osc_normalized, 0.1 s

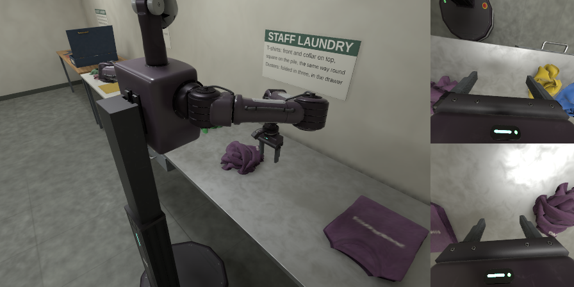R 443 -190 1031, 3 -1 -100, 4 100 -1, 77. L 285 386 1011, 0 0 -100, 0 100 0, 110. Base. Camera -318 -756 1693, 52 66 -54, 77 -64 -4

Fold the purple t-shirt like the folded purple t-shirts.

[-0.014, 0.132, -0.035, 0.003, 0.008, 0.003, -0.40, 0.001, 0.002, -0.001, 0.000, 0.000, 0.000, -1.00, 0.000, 0.000, 0.000]
